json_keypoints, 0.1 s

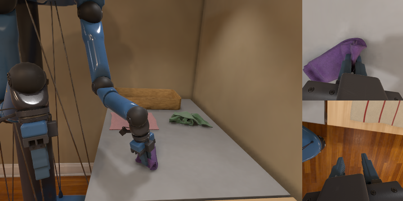R 402 -352 983, 22 -9 -97, 74 -63 23, 40. L 502 43 820, 8 28 -96, -25 -92 -29, 11. Base. Camera 809 -650 1306, -38 88 -28, 91 42 6
{"right": {"points": [375.7, -340.9, 1100.1, 379.6, -332.9, 976.6, 424.5, -371.0, 990.4]}, "left": {"points": [492.0, 9.0, 935.2, 498.1, 28.4, 815.8, 506.1, 57.3, 825.1]}, "base": [0.0, 0.0, 0.000]}

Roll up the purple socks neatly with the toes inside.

{"right": {"points": [376.9, -340.6, 1099.9, 380.7, -332.6, 976.4, 425.6, -370.7, 990.1]}, "left": {"points": [499.6, 36.6, 954.0, 499.8, 35.4, 833.3, 506.0, 60.5, 835.9]}}
